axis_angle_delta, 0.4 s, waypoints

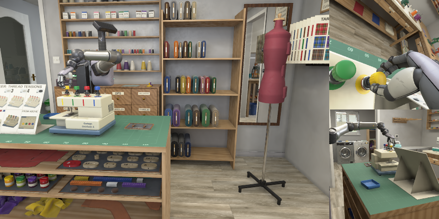R 74 -685 259, 1 0 -100, -54 -84 -1, 19, tips 13 24 104, 20 55 105, 6 56 105, -8 35 48. Base. Camera 723 -1871 388, -8 98 -21, 100 8 0

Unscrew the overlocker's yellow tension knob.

position: -0.1 0.0 0.1; rotation: 0.00 0.01 1.00 56.8; gripper: 0.4; thumb: 0.0 1.7 -0.5; index: -0.1 -0.8 -0.2; middle: -0.1 -0.7 -0.3; ring: 0.0 0.1 -0.1
base: 0.0 0.0 0.0
